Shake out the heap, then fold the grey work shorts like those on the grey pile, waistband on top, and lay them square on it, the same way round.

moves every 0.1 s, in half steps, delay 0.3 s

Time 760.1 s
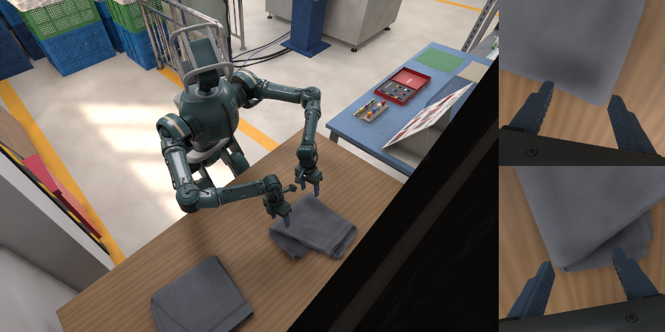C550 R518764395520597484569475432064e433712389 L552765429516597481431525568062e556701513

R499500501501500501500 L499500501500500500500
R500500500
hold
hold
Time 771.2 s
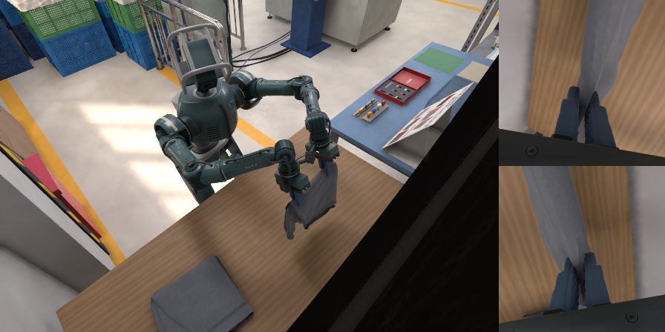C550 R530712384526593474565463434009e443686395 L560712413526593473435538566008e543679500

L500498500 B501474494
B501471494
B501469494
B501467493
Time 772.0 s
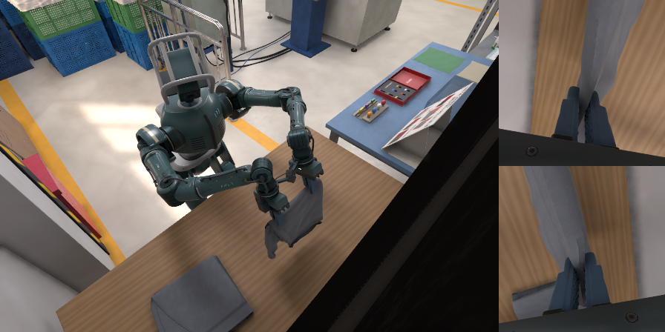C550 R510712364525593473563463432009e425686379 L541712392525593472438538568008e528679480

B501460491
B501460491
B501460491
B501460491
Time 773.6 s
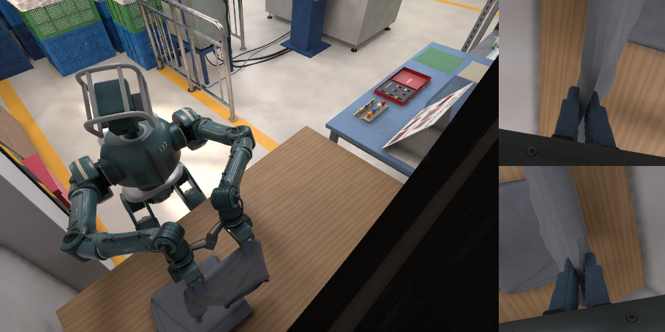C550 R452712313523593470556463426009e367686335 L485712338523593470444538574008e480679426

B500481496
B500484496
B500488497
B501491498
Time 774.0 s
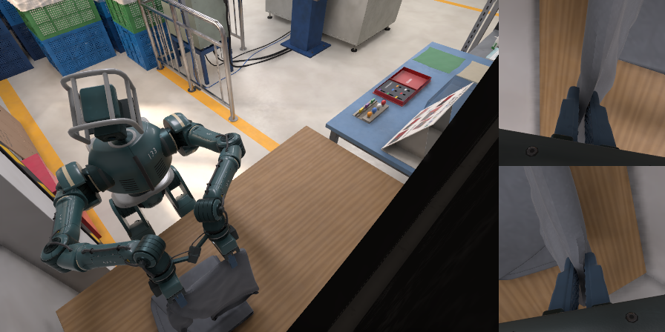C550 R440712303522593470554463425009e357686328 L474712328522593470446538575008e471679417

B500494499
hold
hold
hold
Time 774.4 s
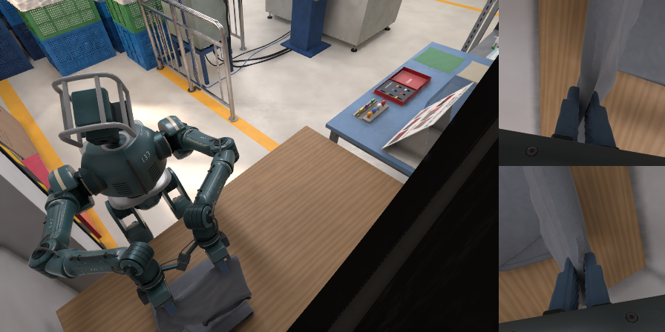C550 R435712299522593470554463424009e352686325 L469712324522593469446538576008e467679413

hold
hold
hold
hold
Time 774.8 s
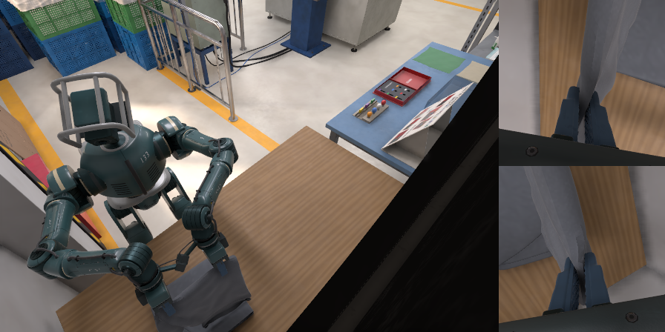C550 R434712299522593470554463424009e351686324 L468712323522593469446538576008e466679412

hold
hold
hold
hold
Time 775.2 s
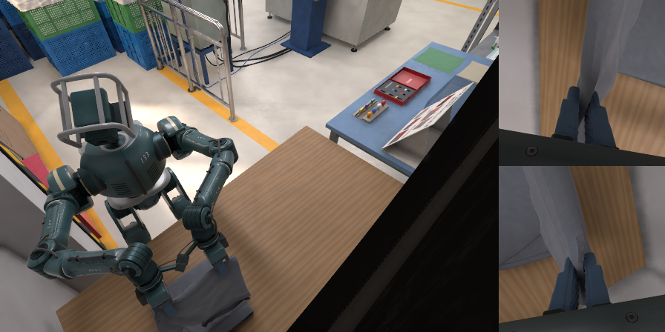C550 R434712299522593470554463424009e351686324 L468712323522593469446538576008e466679412

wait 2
R505502487496500498500 L505502487497500497500
R511504473492500494500 L511504473492500494500
R514506468490500493500 L514504468490500493500
R514504468490500493500 L515502469490500493500
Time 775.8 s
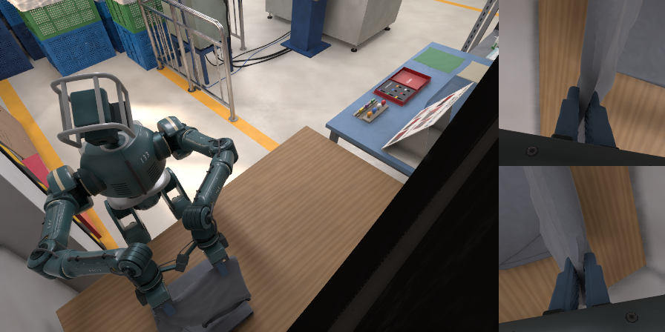C550 R434712299522593470554463424009e351686324 L468712323522593469446538576008e466679412

R512504469492500494500 L514502468490500493500
R512504469489500494500 L514504468489500494500
R512504469489502494500 L514504468490502493500
R512504469490500493500 L513504471490502493500
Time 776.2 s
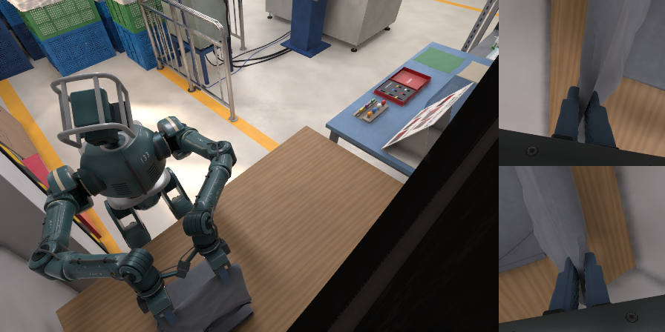C550 R437713293526590464552456427009e352688324 L471713317526590464448544573008e464680410

R513510473492500494500 L513508473492500494500
R513514476492500494500 L515512475492500494500
R515518478492500494500 L518516478492500494500
R515518478492500494500 L516516479492500494500
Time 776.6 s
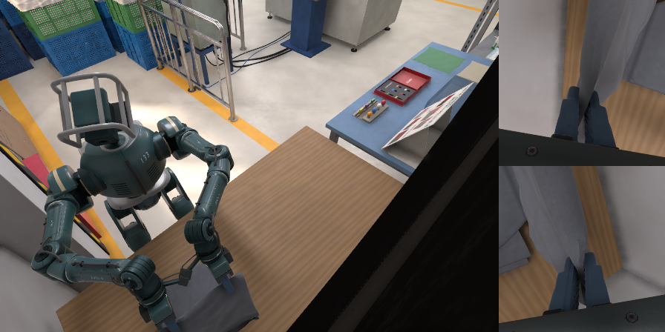C550 R440714286530586458550449430008e352689324 L474714311530586458451551570008e462682407

R516516479493500496500 L516516479492500494500
R515516481493500496500 L515516481492500494500
R507518490494500497500 L509518489
R499520499 L500518500
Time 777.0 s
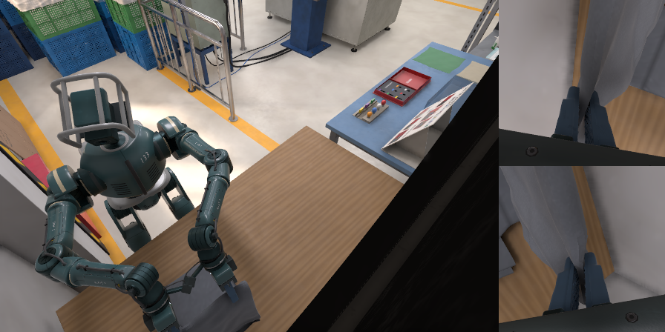C550 R443717281533582453547443433008e353692324 L477718306533582454453557567008e461685405

R496518504499500499500 L496518507499500499500e512500510
R494520506499500499500 L496520507e512500513
R491520511 L494518511
R487518515 L488518517
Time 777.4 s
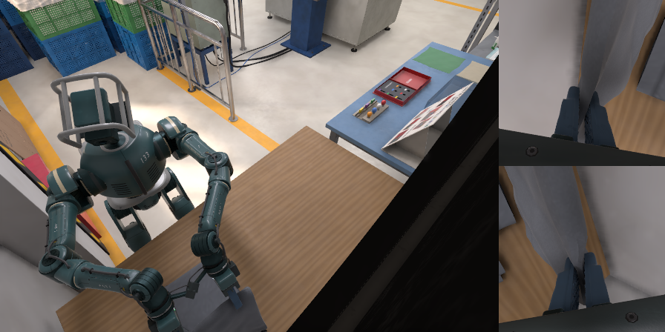C550 R445721279535580451546439435008e354694324 L479722303535580451454560565008e461688404

R485516519e480502491 L487516521
R485516519e479500492 L487518521
R485518519 L488518520
R484518518 L485518519
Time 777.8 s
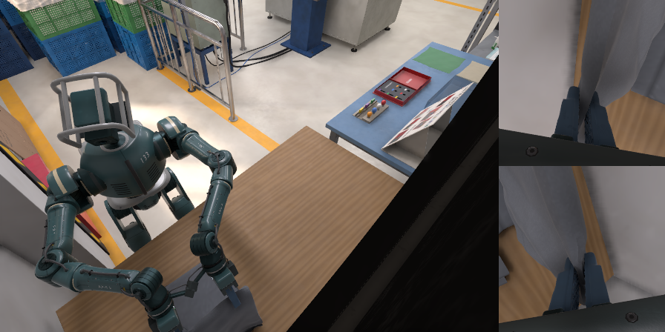C550 R444725281536579450546439435008e350697322 L478726305535579450454561565008e464688407

R484520521497500500500 L485520522499500499500
R482522522 L484524524
R482526525 L482526525497500500500
R482524522499502499500 L482526525
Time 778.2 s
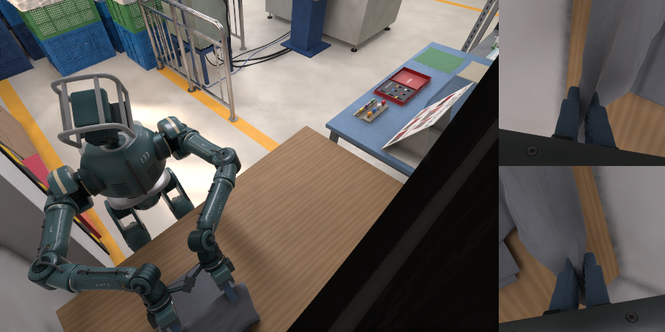C550 R440729285536579451546439435008e346698320 L474730309535579450454561565008e468689410

R482524522 L482526525499500499500e512496516
R481524524 L484524524e511498514
R481526524497500500500 L484522524499500499500
R482526522496500498500 L484526524497500497500
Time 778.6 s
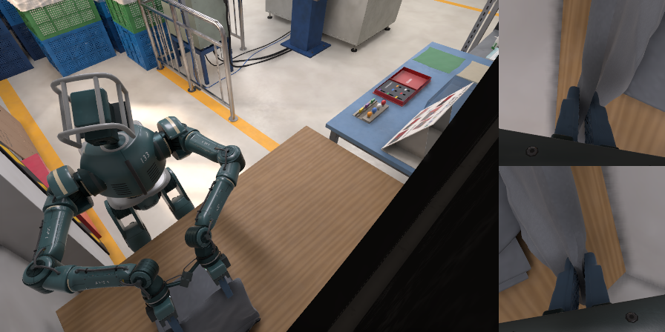C550 R437735290536578449545438436008e341700319 L470736314536578449454562564008e472690414

R484526524 L484526524
R482524522499500499500 L484526524497500497500
R482524522496500498500 L484524524496500498500
R482524522496500498500 L482524525496500498500
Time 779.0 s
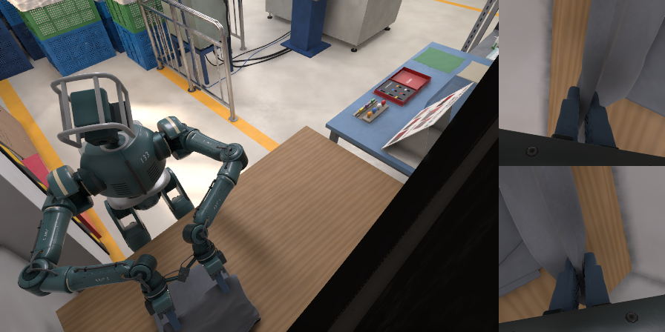C550 R433740295537577448544436437008e337703318 L467741319537577448455564563008e474690417

R481526524496500498500 L482526525497500497500
R481526524496500496500 L484528524497500497500
R482528522496500496500 L484528524494500497500
R484528524496500498500 L484526524494500497500
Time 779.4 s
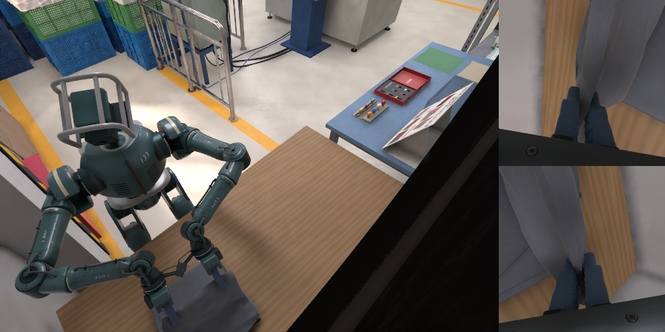C550 R429745300538575446544434439008e333705317 L463746324538575446456566561008e476692419

R484526524496500498500 L484526524496500496500e504506504
R481526524494500497500 L484526524496500496500
R481528524494500497500 L482526525
R482526522494500497500 L482528525496500498500
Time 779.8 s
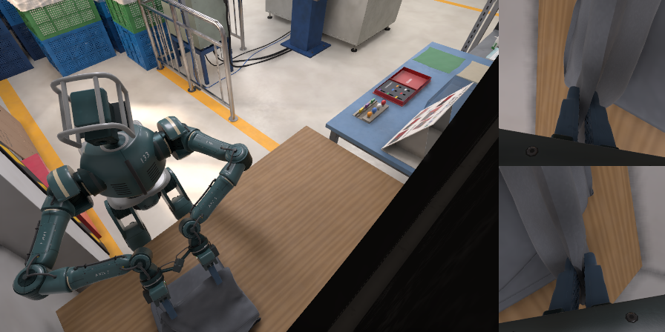C550 R425751305540573444542431441008e330709317 L459752329540573444458569559008e478695421

R484526521494500497500e496510501 L485528522494500497500
R484526521494500497500 L485526519493500496500
R485524519494500497500 L487524521494500494500
R484524521494500497500 L485524522496500496500
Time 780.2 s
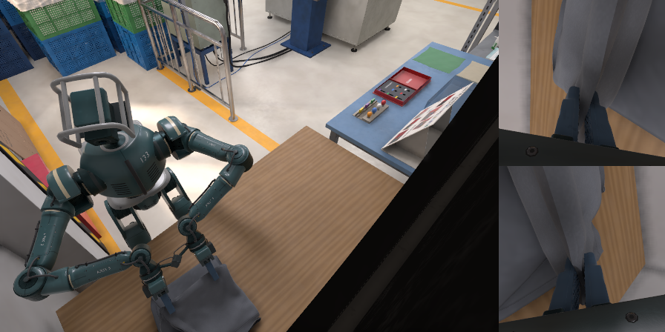C550 R422756310541570442541429443008e327712317 L456757334541571442459571558008e478698421

R484524521494500497500 L484524521494500497500
R484526521494500497500 L485526519494500497500
R485526519493500496500 L485526519493500496500
R485524519493502496500 L485522519493500496500
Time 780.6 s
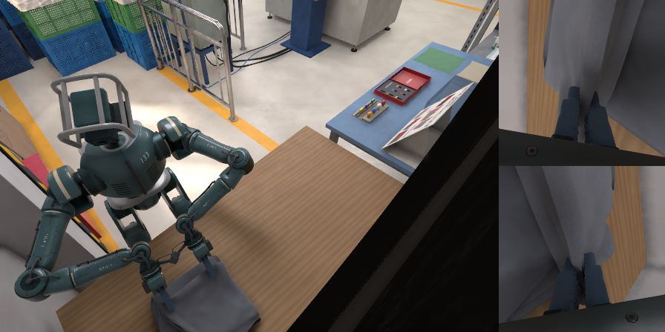C550 R418763315543566439539425446008e326715317 L452763339543566439462575554008e479702421

R487518515496500496500 L488518517e494512494
R490512512497500497500 L491514514497500497500e497506494
R491510511496500498500e499512501 L491510511497500497500
R491510511496500498500e501506501 L493510513497500497500
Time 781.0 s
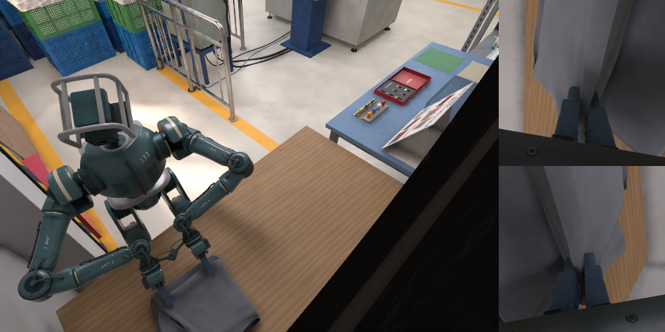C550 R415768319545562436536422449008e325720318 L449769343545562436464578551008e478706421

R493506510e500502503 L493506510496500498500
R491514511499500499500e500510503 L493514513496500498500
R493512510496500498500 L493510510497500497500
R491510511496500498500 L491510511497500497500
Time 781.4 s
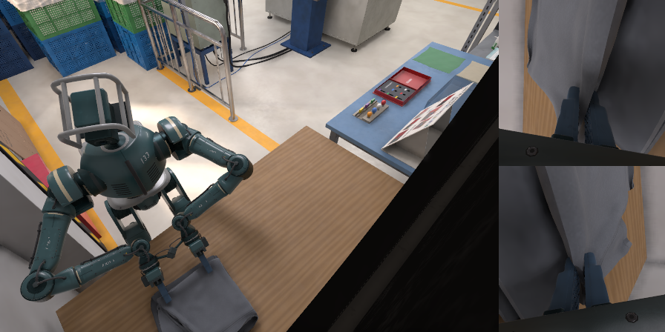C550 R413770321546560435535420451008e325722318 L447771345546561435465580549008e478707420

R491506511497500497500 L493508510497500497500
R493506510497500497500 L493506510496500498500
R493506510496500498500 L493504510496500498500
R493504510496500498500 L494504511497500497500
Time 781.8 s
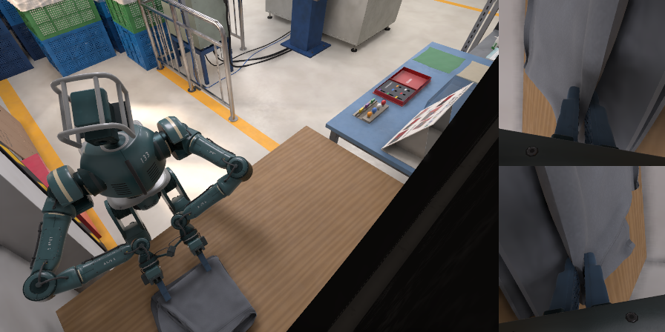C550 R412773323547558433534418453008e325724318 L445774347547558434466582547008e477710419

R493504510 L494504511497502497500
R493504510499500499500 L493504510497500497500
R494502506499500499500
L497500503
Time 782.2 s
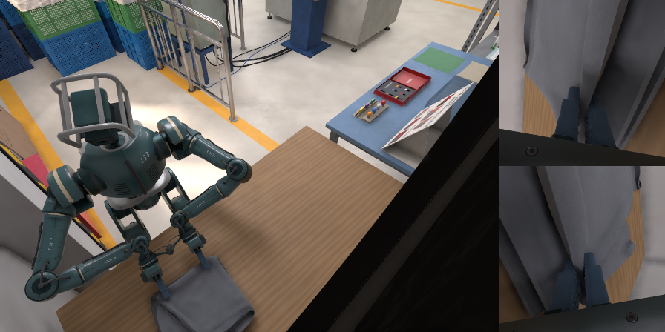C550 R410774325548555432532417455008e325726319 L444775349548556432468583545008e477712419

hold
hold
R496502501 L497502503
R491504505 L494502506
